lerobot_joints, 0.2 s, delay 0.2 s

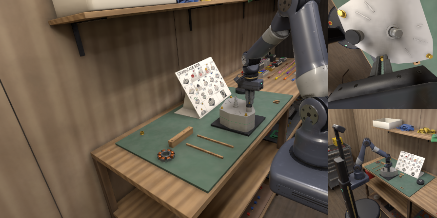R joints 36 31 95 0 53 -120, 396 -243 123, 0 0 -100, 100 -10 0, 9. Torso joints 529. Base. Camera -8 766 581, 66 -64 -40, -73 -67 -13
{"j1.pos": 35.8, "j2.pos": 31.3, "j3.pos": 95.4, "j4.pos": -0.1, "j5.pos": 53.4, "j6.pos": -120.1, "grip.pos": 8, "t1.pos": 529.0, "forward.pos": 0.0, "left.pos": 0.0, "turn_left.pos": 0.0}

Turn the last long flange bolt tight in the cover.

{"j1.pos": 35.8, "j2.pos": 31.3, "j3.pos": 95.2, "j4.pos": 0.1, "j5.pos": 53.7, "j6.pos": -70.1, "grip.pos": 0, "t1.pos": 529.1, "forward.pos": 0.1, "left.pos": 0.0, "turn_left.pos": 0.0}
